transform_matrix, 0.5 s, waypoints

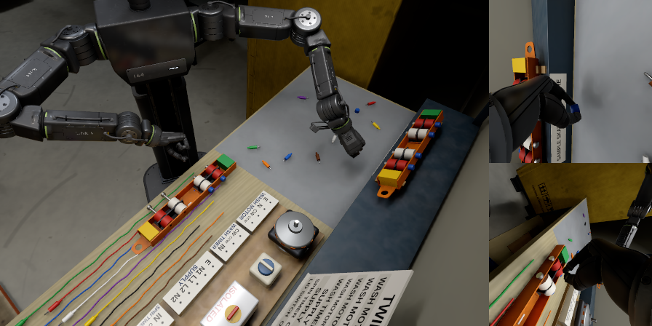R 401 6 971, 50 29 -82, -50 87 0, 0, tips 10 33 102, 16 42 105, 5 37 54, -8 36 48, -18 35 44. L 536 550 928, -15 55 -82, -99 -3 17, 6, tips 13 -25 104, 13 -50 106, 5 -38 53, -8 -35 48, -18 -34 44. Base. Camera 1046 -38 1748, -57 22 -79, 35 94 1
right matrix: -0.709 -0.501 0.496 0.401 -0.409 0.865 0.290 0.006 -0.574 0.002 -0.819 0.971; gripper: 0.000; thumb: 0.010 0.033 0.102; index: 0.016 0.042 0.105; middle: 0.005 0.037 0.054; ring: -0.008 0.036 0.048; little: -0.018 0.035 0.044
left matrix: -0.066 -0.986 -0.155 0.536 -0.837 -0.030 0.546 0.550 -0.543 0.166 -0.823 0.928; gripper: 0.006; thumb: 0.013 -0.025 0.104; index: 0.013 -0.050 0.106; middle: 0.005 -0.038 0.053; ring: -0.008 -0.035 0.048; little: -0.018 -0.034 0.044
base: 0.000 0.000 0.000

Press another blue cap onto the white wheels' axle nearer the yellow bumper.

right matrix: -0.709 -0.501 0.496 0.401 -0.408 0.865 0.290 0.006 -0.575 0.003 -0.818 0.971; thumb: 0.012 0.045 0.098; index: 0.018 0.028 0.099; ring: -0.009 0.035 0.049
left matrix: -0.326 -0.925 -0.197 0.540 -0.928 0.273 0.254 0.396 -0.182 0.265 -0.947 0.934; gripper: 0.000; thumb: 0.014 -0.037 0.101; index: 0.015 -0.038 0.102; middle: 0.005 -0.038 0.052; ring: -0.009 -0.036 0.047; little: -0.018 -0.034 0.043
